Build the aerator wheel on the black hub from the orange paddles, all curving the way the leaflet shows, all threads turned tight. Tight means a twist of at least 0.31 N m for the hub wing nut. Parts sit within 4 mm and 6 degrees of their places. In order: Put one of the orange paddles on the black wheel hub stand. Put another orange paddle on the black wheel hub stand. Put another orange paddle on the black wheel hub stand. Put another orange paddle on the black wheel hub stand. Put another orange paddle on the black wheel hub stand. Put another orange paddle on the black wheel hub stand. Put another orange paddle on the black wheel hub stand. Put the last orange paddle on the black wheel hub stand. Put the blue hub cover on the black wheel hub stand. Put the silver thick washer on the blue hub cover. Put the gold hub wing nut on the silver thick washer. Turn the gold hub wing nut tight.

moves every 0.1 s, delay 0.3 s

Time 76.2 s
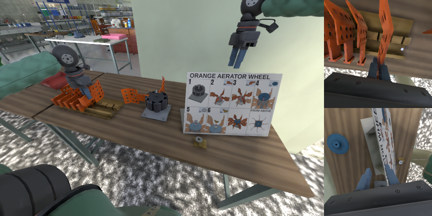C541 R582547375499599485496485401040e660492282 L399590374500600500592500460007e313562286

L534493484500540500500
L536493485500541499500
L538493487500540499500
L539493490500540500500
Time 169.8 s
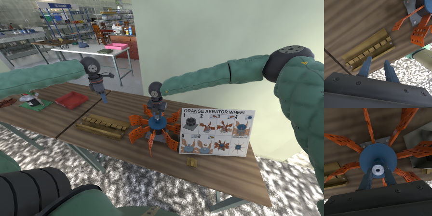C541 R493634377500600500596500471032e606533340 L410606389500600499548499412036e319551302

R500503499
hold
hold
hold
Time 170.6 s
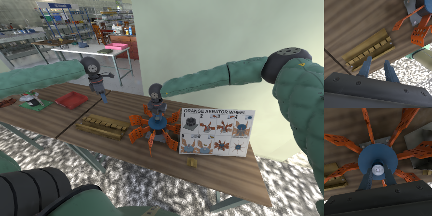C541 R493636377500600500596500471032e605534340 L410606389500600499548499412036e319551302

hold
hold
hold
R501500498500500500510
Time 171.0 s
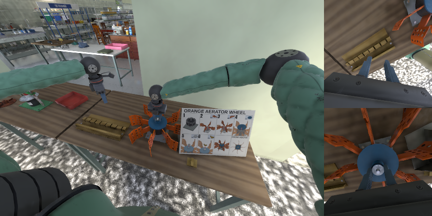C541 R493639377500600500596500471032e605535341 L410606389500600499548499412036e319551302

R501499498500500500519
hold
hold
hold
R501497499500500500496
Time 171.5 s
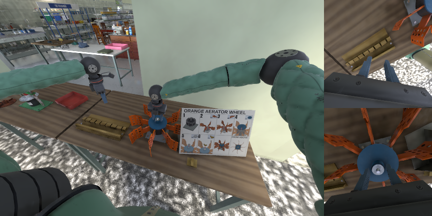C541 R493639377500600500596500471051e605535341 L410607389500600499548499412036e319551302

R500492499
R500486499
R502479499
R505476500
R515479504e507492496
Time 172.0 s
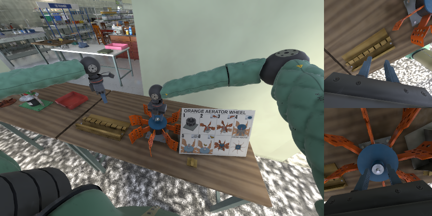C541 R493638377500600500596500471047e605535340 L410606389500600499548499412036e319551302

R527485508e516495493
R540491512500501500500e526498489
R548493514500502500500
R552495515500502500500
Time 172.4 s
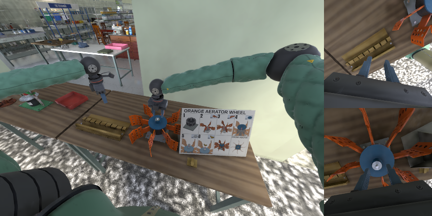C541 R496629378500600500596500471047e608530339 L410606389500600499548499412036e319551302

R553497514500502500500
R553500513500502500500
R553501512500502500500e528505484
R555503512500503500500e528506483
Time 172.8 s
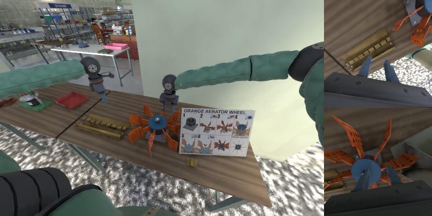C541 R515627384500600500595500469047e622528332 L410606389500600499548499412036e319551302

R555504511500503500500e527508483
R556506510500503500500e526510483
R554506509500503499500e523510484
R555508508500503499500e522511484
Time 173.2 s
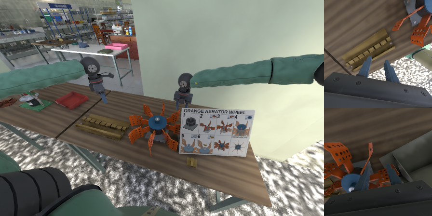C541 R537627390499600500594500466047e637530323 L410606389500600499548499412036e318551302

R554509506501503500500e520509484
R556510506501503500500
R555510505500503500500
R555511503500503500500
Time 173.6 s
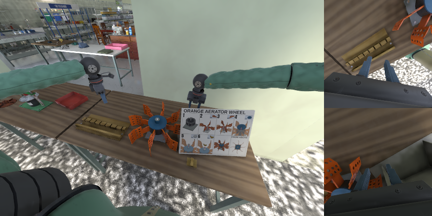C541 R559631394500600499593500462047e648533314 L410607389500600499548499412036e318551302

R553512502500503500500
R554513502500503499500e514510486
R554513502e513510486
R553512501501502500500e512510487
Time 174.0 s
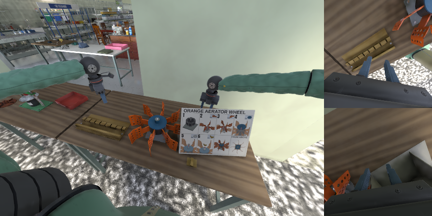C541 R583636397499600500591501458047e659536304 L410606389500600499548499412036e318551302

R554514500
R554513500500502500500
R554514499
R553513499500501499500
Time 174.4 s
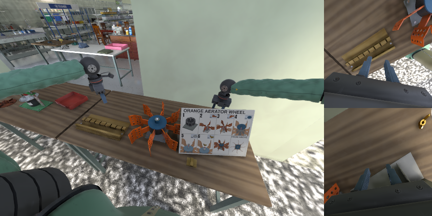C541 R602641398500600500590500456047e666539296 L409606389500600499548499412036e318551301

R555514499501501499500e506512493
R552515498501502500500
R552515497
R547516496500501500500
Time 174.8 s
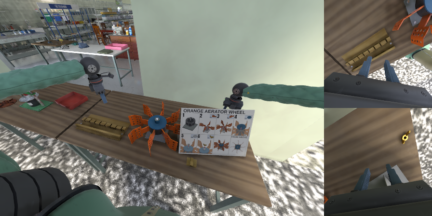C541 R628648398500600499588500453047e672545288 L409606389500600499548499412036e318551302

R541516497
R528516498
R517513498500501499500e495508508
R508510498
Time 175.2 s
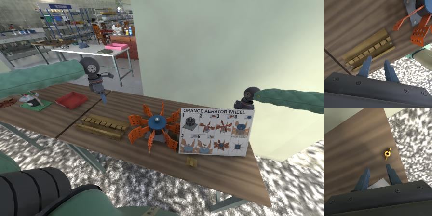C541 R649655397499600500587500451047e676549283 L409606389500600499548499412036e317551302

R502506499
hold
hold
R501499499
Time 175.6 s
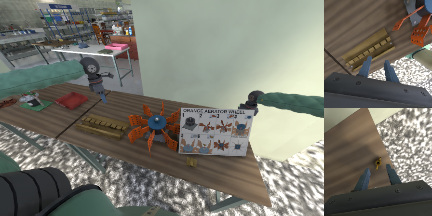C541 R658661397500600500587500450047e675552283 L409606389500600499548499412036e317551301

hold
hold
hold
R500499499501503500500
R501500499501507500500
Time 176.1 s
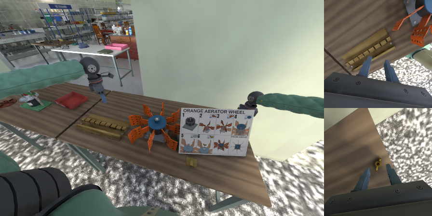C541 R658663397500600500587500450047e675553283 L409606389500600499548499412036e317551302

R501504498500509501500
R501509499500510501500
R501515499501508500500
R501518499501505500500
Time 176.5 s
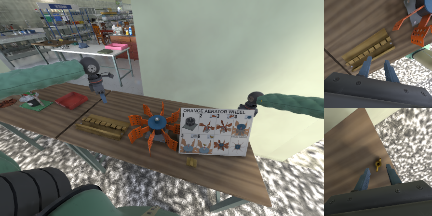C541 R658663397500600500583500445047e676553283 L409606389500600499548499412036e317551302

R501518498500502500500
R500514499
R500510499
R500506498
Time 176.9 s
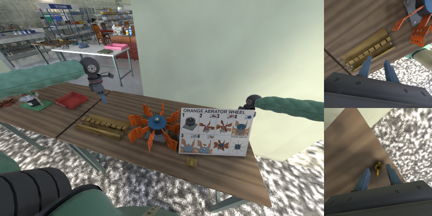C541 R658669397500600501578501437047e675556284 L409606389500600499548499412036e317551302

R501503498
hold
R501500499500500500460
R501500499500500500460
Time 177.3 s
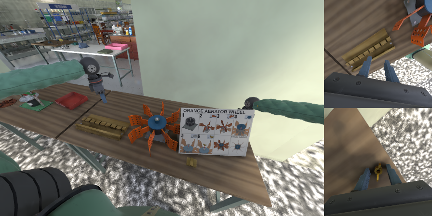C541 R658674397500600500578501437047e674559285 L409606389500600499548499412036e317551301

R501500499500500500460
R500500499500500500466
hold
hold
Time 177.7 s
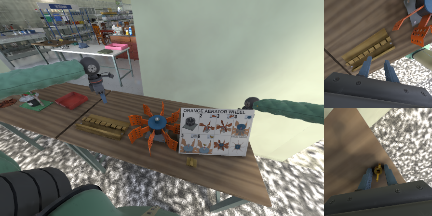C541 R658674397500600500578500437023e674559285 L409606389500600499548499412036e318551302

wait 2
R500493499
R498486499501501500500
R493478498501503500500e499490502
R484474497500505500500e497486505
R472470497500509500500
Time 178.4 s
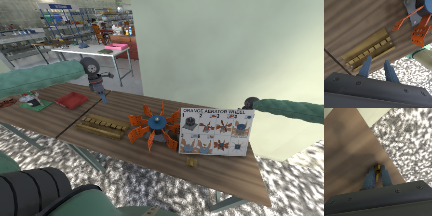C541 R658673397500600500578500437019e674559285 L409606389500600499548499412036e317551302

R460470497500512501500
R453473496500514501500
R451474496500515500500
R452476496500516500500e489487516
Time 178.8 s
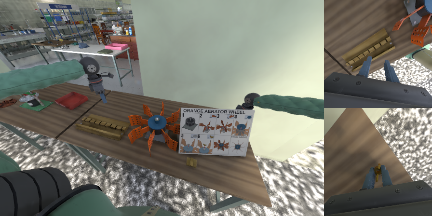C541 R651664396500600501573500431019e675552284 L409606389500600499548499412036e317551301

R450476496500516500500e487485518
R450476496499516501500e486487519
R450476496500516501500e485488520
R450478496500516500500
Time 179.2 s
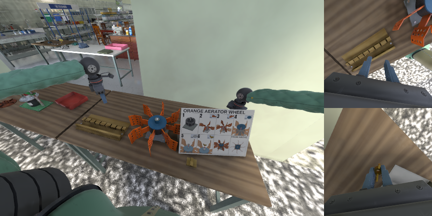C541 R634654395500600501558501419019e673545287 L409607389500600499548499412036e317551302

R450477496500516500500
R450478495500516501500
R449478495500516501500e480490523
R449479495500516500500e477488525
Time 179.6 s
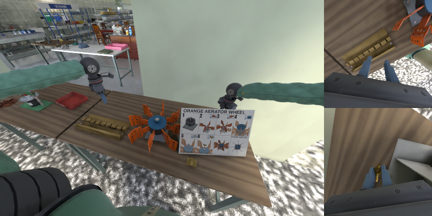C541 R610644394501600501535501406019e668538293 L409606389500600499548499412036e318551302

R449479495500516500500e475488526
R448481494500516500500e474490526
R449481495500516500500e473490526
R449483493500517501500e472493526
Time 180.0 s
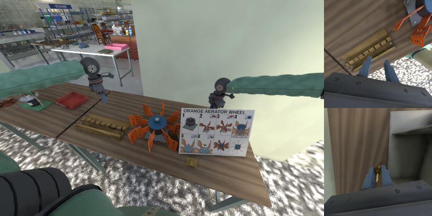C541 R588635393501600501512501401019e662532300 L409606389500600499548499412036e318551302

R448485492500517501500e470492526
R449488492500517500500e469494526
R447488492500517500500e466494527
R446491490500517500500e464494527
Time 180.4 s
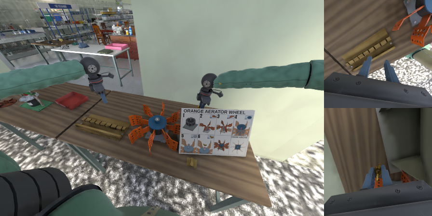C541 R566628391501600500487500401019e652527309 L410607389500600499548499412036e318551302

R446494489500517501500e461495527
R447496489500518501500
R447498489501518500500
R447500488501517500500
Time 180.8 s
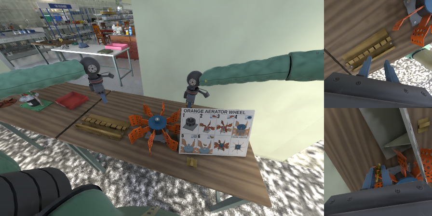C541 R544624388501600500463500407019e639522319 L410607389500600499548499412036e318551302

R446502487500517500500
R447505486500518501500e455503523
R448507486500517501500
R456509487500515500500
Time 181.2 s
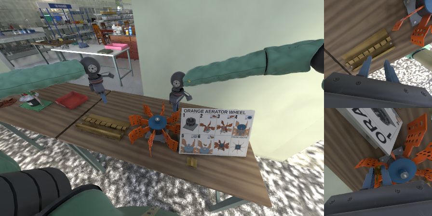C541 R521623384501600500441501419019e624519328 L410606389500600499548499412036e319551302

R464511489500512500500
R479512493501507501500
R490512495501504501500
R497510497
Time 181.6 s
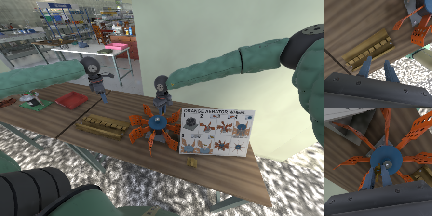C541 R499627379501600500423501436019e607519337 L410606389500600499548499412036e319551302

R500506499500500500500
R501502499
hold
hold
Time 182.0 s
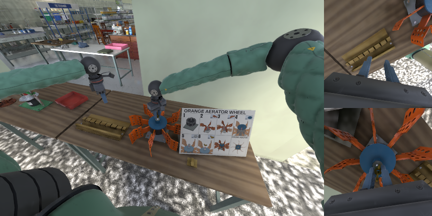C541 R493632377500600500418501442019e601522339 L411606389500600499548499412036e319551302

hold
R502499498
R502501498
R502503498
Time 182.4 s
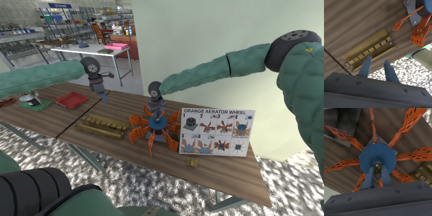C541 R493633377501600500419500442019e601523340 L410606389500600499548499412036e319551302

R501504498
R500504498
R500504499
hold
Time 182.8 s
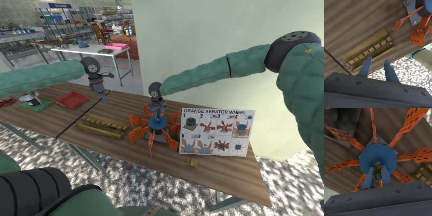C541 R493634377500600500419500442019e601523340 L410606389500600499548499412036e319551302

hold
hold
hold
R501501499500512500500
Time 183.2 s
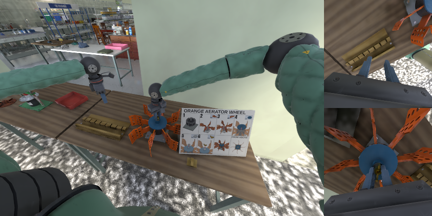C541 R493636377501600500419500442019e601524340 L410606389500600499548499412036e319551302

R501501499500526500500e494500502
R501500499500538500500
R500500499500547500500
R500500499500550500500e489494502
R500500499500552500500
